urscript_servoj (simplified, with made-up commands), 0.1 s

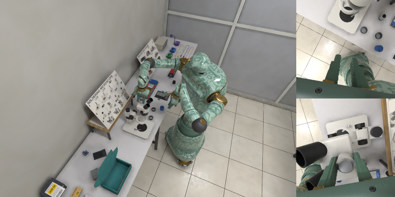R joints 105 20 -81 80 133 -118 -122, 542 -67 348, 10 9 -99, 68 -73 1, 34. L joints 109 31 -78 131 130 -111 -75, 357 65 347, 25 -15 -96, -53 -85 -1, 22. Torso joints 339. Base. Camera 880 819 1443, -27 -61 -75, -92 40 1
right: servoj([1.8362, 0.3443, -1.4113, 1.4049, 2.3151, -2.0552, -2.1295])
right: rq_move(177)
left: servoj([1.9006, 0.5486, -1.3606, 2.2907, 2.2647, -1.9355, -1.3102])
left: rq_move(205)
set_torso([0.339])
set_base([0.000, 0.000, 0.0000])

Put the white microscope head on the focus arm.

right: servoj([1.8023, 0.3799, -1.4087, 1.4409, 2.2808, -2.0366, -2.1364])
right: rq_move(255)
left: servoj([1.8241, 0.4979, -1.3711, 2.3161, 2.1683, -1.9173, -1.3415])
set_base([0.000, 0.000, -0.0001])
